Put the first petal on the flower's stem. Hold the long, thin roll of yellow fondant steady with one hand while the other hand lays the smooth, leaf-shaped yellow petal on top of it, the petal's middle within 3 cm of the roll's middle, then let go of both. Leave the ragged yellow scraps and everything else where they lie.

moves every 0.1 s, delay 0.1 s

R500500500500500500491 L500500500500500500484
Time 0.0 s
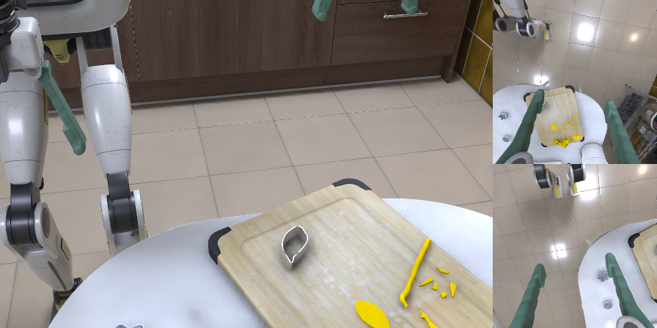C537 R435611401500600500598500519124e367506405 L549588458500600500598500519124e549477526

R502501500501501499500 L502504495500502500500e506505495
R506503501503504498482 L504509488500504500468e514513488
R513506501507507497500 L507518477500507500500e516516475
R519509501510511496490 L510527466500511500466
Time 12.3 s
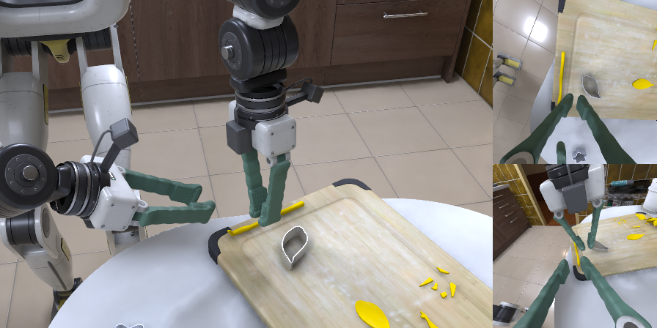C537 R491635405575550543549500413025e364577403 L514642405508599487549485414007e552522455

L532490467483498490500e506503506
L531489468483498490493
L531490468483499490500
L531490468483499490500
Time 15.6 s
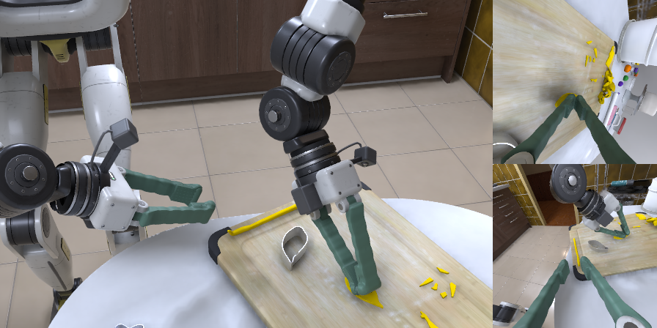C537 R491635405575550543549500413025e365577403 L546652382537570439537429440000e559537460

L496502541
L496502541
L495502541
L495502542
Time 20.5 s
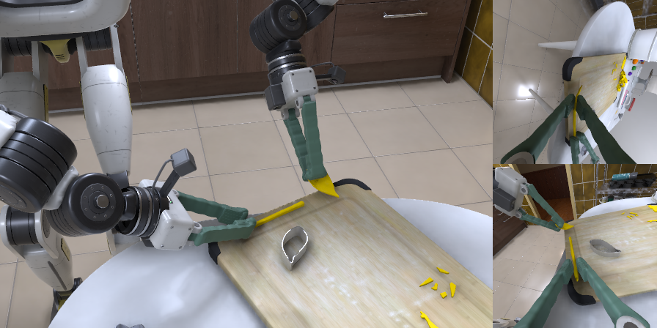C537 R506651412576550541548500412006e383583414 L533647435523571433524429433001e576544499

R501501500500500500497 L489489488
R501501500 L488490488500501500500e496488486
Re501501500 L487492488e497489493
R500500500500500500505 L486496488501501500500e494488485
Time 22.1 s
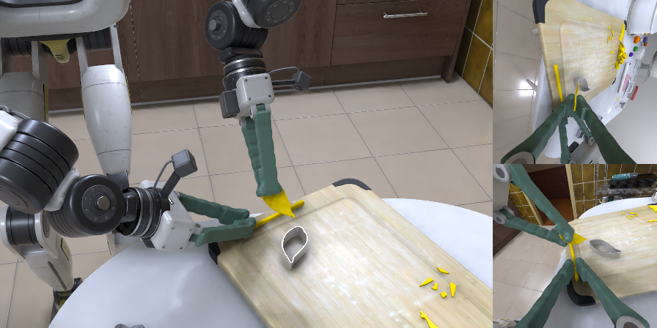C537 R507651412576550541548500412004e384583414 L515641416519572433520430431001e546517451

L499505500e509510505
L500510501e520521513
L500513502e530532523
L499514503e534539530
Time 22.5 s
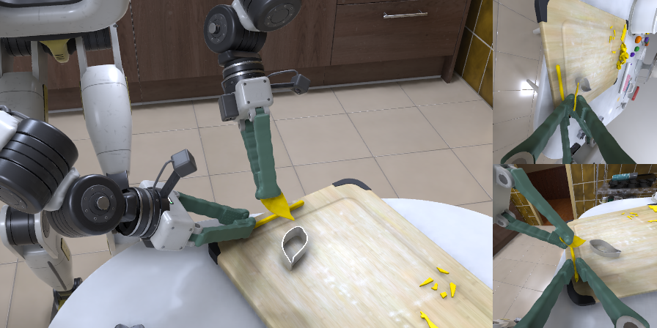C537 R507651412576550541548500412004e384583414 L514643417520572433520431431001e550521453

L497512504e529539530
L497509504e521534524
L497508504e514532519
Re500500500 L499508504e511530515
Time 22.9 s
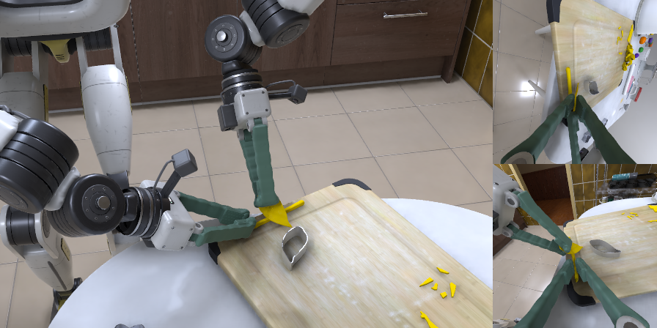C537 R507651412576550541548500412004e384583414 L514648419520572434520431431000e561537464

L500505502e506522512
L501502499e502512506
hold
hold
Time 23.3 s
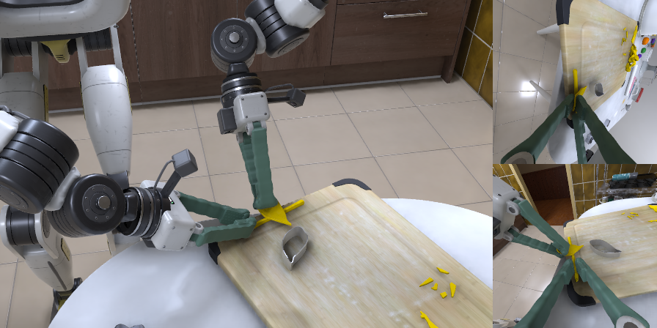C537 R507651412576550541548500412004e384583414 L514651421520572434520431431000e564546468

hold
hold
L500500500500500500513
L500499500
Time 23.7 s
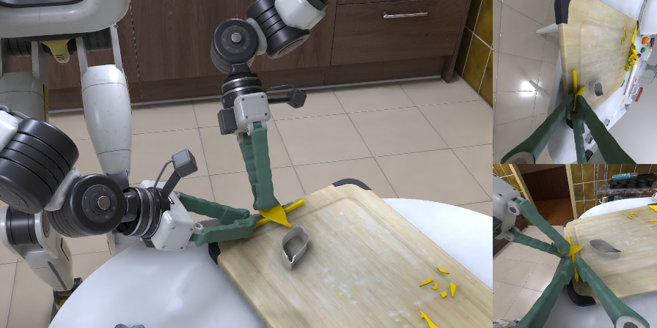C537 R507651412576550541548500412004e384583414 L514651420520572433520430431000e565546468

hold
L499500501500501500500
L498500504500504500500
L497500507500508500500e508507515
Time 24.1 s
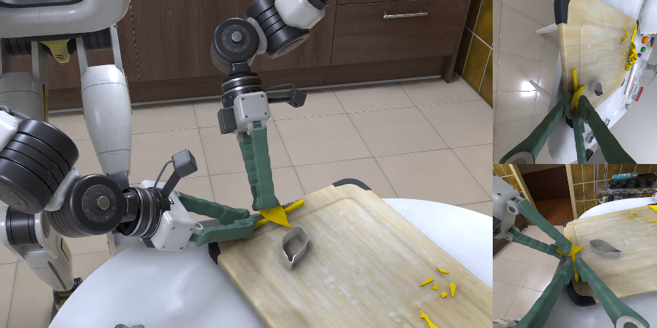C537 R507651412576550541548500412004e384583414 L513651421519572433519431431014e565546469

L496499510500513500500
R500500500500500500510 L495497512499516500500
R499499500 L496489511499514500500
R499498500500500500514 L496482507500509501503
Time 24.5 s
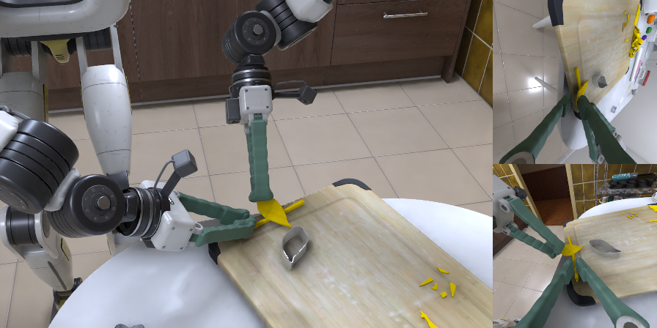C537 R507651412576550541548500412004e384583414 L512650425506572431506431428014e569548478

R499498499 L497483503503503502500
R499498499 L501487501505498502500
R499498499 L505489500507496502504
R499497500 L507491500508495502500
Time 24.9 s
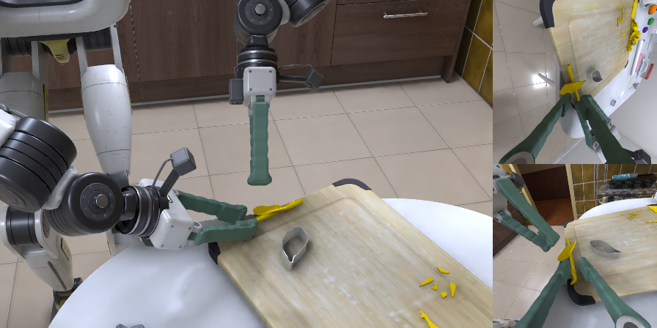C537 R506650412576550541548500412018e383583413 L511643426502575434505434425018e569533480

R498495499 L509494500508494502500e455440453
R497494498 L510497501509493502500e454449461
R498494498 L510498501510493502500e459458473
R497491499500500500508 L510497500511493502500e470465488
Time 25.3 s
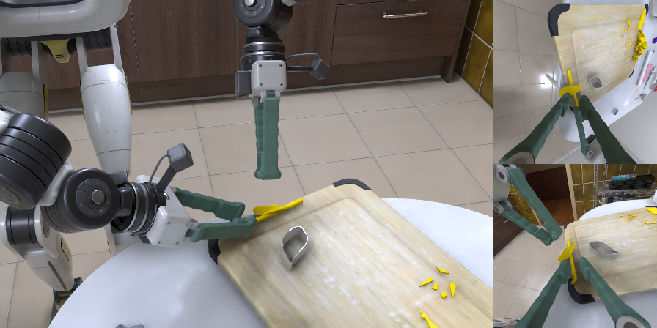C537 R505648411576550541548500412018e382582412 L515640427504582443514443419018e554510463

R491484496 L511496500513491503500e481470500
R486476493500500500517 L513495500515489503504e487474505
R479469488 L514495500517488504500e490478507
R473463484500500500506 L516494500518487505505e495484509
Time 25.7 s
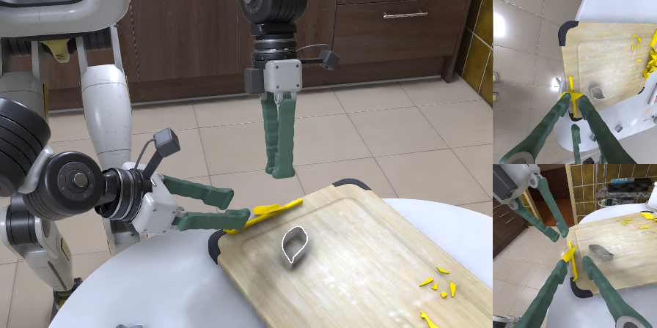C537 R501640409576550541548500412035e376580408 L519639427506592460528460412018e546497463

R469461483 L516494500519487505500e502492510
R471463485 L515494501519487505500e507501508
R480475490 L514494501517488505500e509506506
R490486494501499500500 L512494501515489505500e507508502
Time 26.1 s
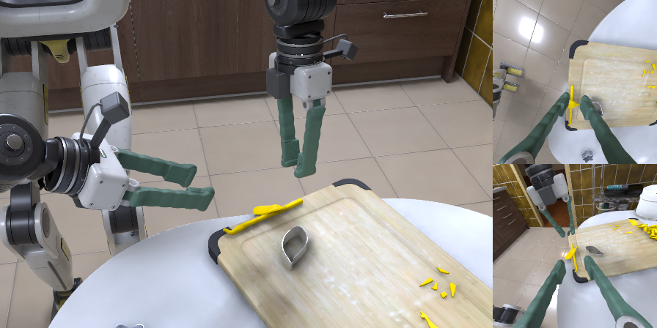C537 R489624402577550540547499412040e361574400 L526636427503599487547487413023e547494468

L508497501511493503500e506509500
R499499499 L504499501505497501500e506508501
Le504504501
L499500500500500500500
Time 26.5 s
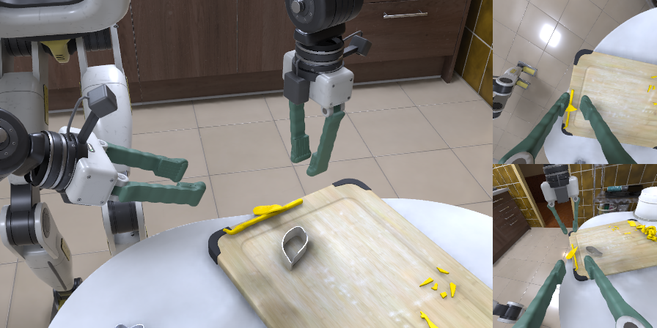C537 R487622401576550541548500412040e358572399 L529635427500600500555500416023e550497469

hold
hold
R506507503500500500495 L493503500499498499513e503507499
R513515508500500500490 L485507499498495498525e506514496
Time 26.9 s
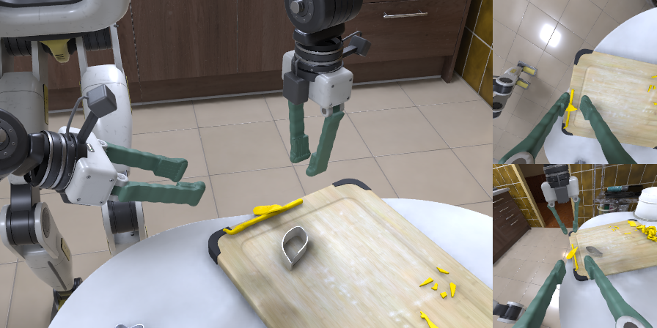C537 R487622401576550541548500412040e359571399 L529635427500600500555500417023e550497469

R520524513 L477511499496493497500e505520490
R525529515500500500494 L471514498495492496523e502523483
R527534518500499500500 L468516498495491496500e498527477
R527533517 L470515498495491496500e495528475
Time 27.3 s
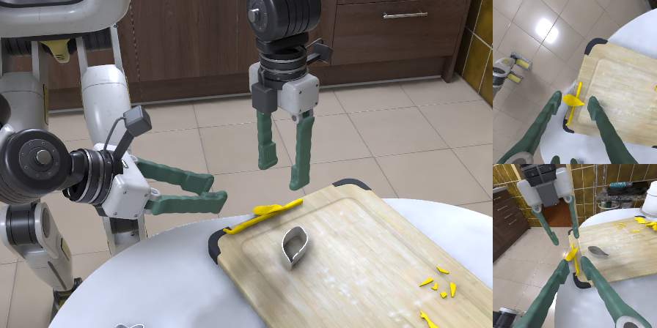C537 R496633407576550542548500412025e367576403 L518640427505600494563492423056e552505464

R523531514 L478515499496494497500e498526481
R517526511 L488515499497497499500e500526488
R509522506 L495513500e503522495
R503517502 L499509500500499500500e505516499
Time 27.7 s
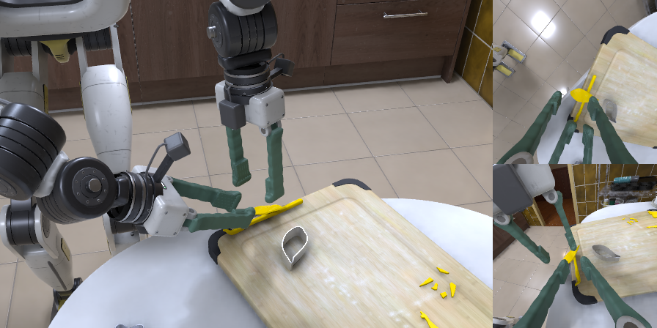C537 R505645413576549543549500413025e380581410 L510646426510599490569486429056e551517456

R500512500 L500505500e503508500
R500507500
R500504500
hold
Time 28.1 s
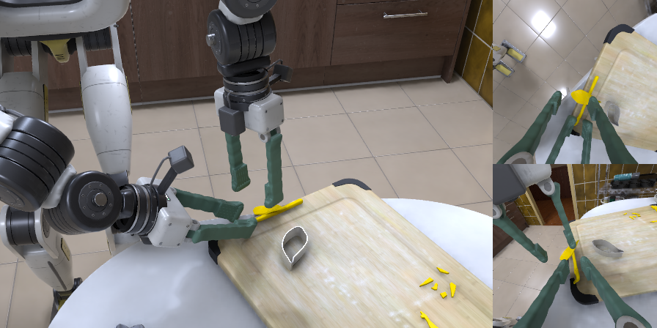C537 R505650413576550542549500413025e382583413 L510648426510599490569486429056e552521455

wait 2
R500500499500500500493
R501500499500500500486
R501501500
R501501500
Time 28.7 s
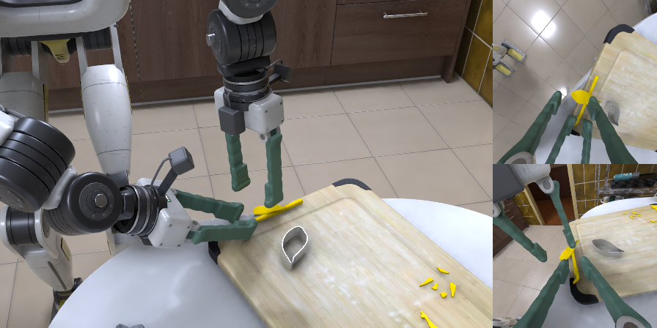C537 R505650413576550542549500413024e383583413 L510648426510599490569486429056e552521455

hold
hold
R500500500500500500497
hold
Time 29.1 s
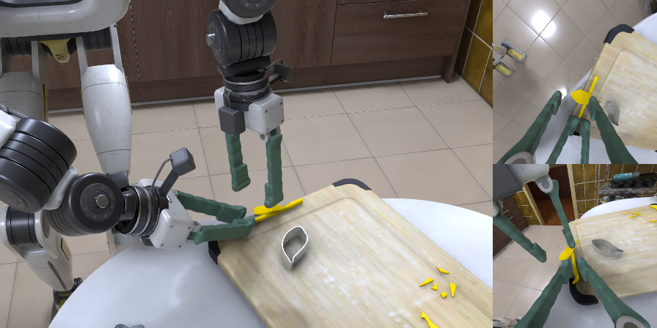C537 R506651413576550542549500413011e383583414 L510648426510599490569486429056e552521455

R501500500 L500501500
L501504499
L502507498e504511501
L503506497e506513503
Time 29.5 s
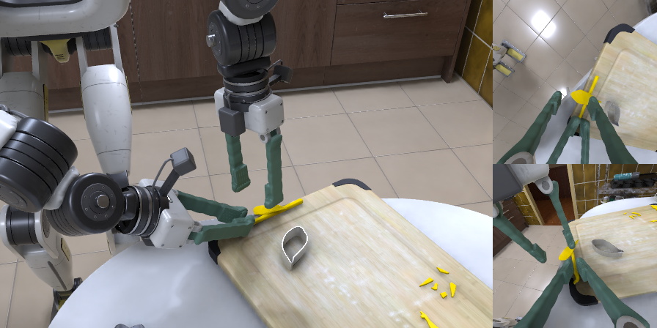C537 R506651413576550542549500413006e384583414 L510649426510599490569486429056e552521455

L504503496e506510504
R500500500 L504501496e505504504
L503503497e503503502
L503504497
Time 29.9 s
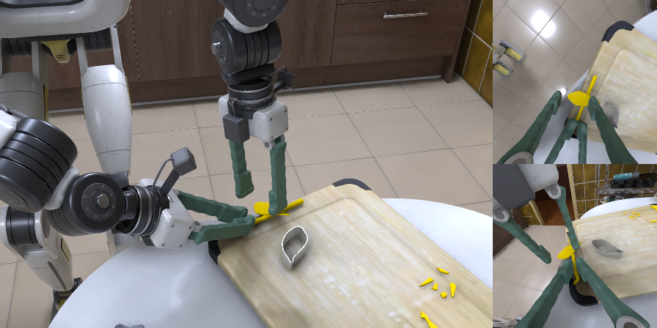C537 R506651413576550542549500413006e383583413 L512650424510599490569486429056e554525456

L503504497
L502502498
L501501499
hold
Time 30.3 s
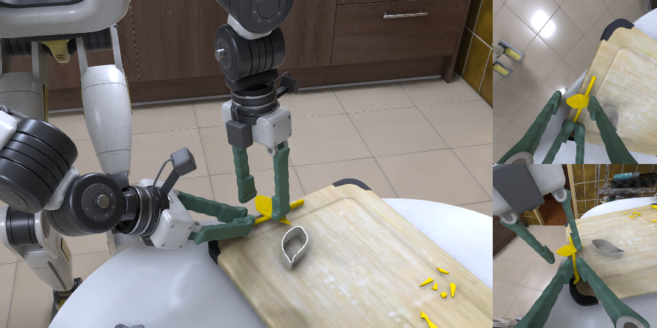C537 R506651413576550542549500413006e383583414 L513652423510599490569486429056e554526456

hold
L502500498500500500496
L504500496500500500492
L505500495
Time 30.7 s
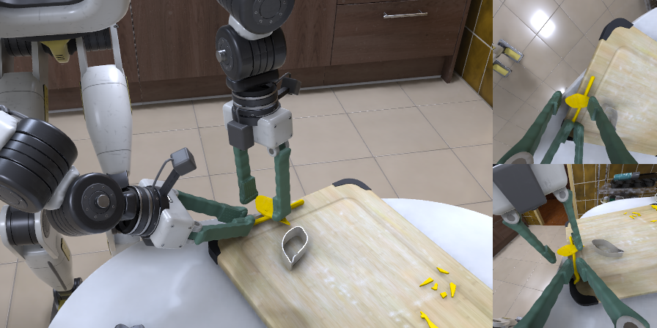C537 R506651413576550542549500413006e383583414 L514652422510599490569486429051e554526456

L505500495
L505500495
L505500495500500500497
L504500496
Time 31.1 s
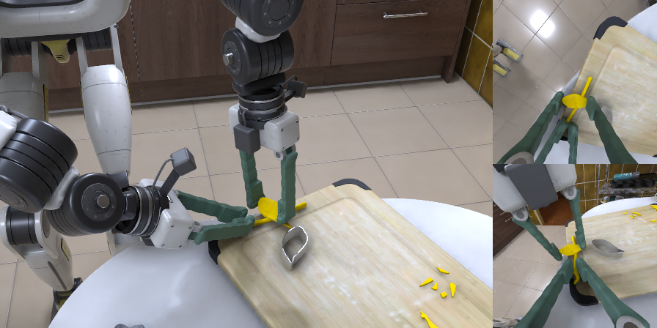C537 R506651413576550542549500413006e383583413 L516652420510599490569486429046e555526457

L503500496
hold
hold
hold
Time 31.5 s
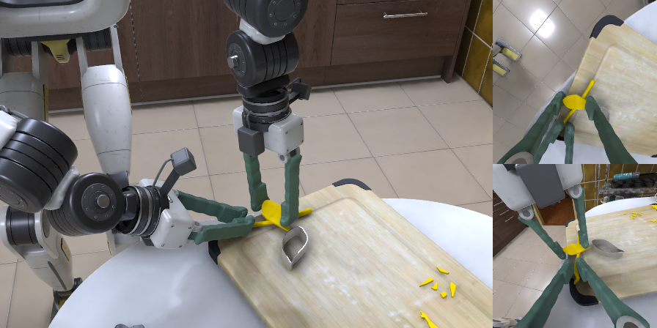C537 R506651413576550542549500413006e383583413 L517652419510599490569486429045e555526457

L500500501500500500511
L499499501
L499498501
L498497501
L499495501
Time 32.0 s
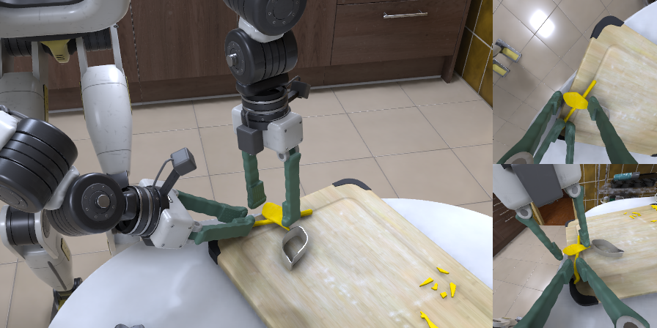C537 R506651413576550542549500413006e383583414 L516651420510599490569486429056e555526457

L499492501
L500488501
R500500500500500500509 L501485501500501500489
R499499500 L505481500501504501500
